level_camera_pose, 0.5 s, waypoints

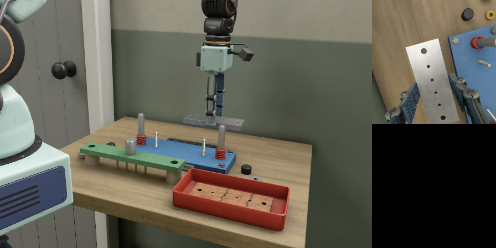R 85 256 858, 2 100 0, -35 1 -94, 55. Base. Camera 355, 1 31 95, 100 -3 0
R521564465502600500465501406055 B500500500

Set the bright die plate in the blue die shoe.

R498563444500600500464500407046
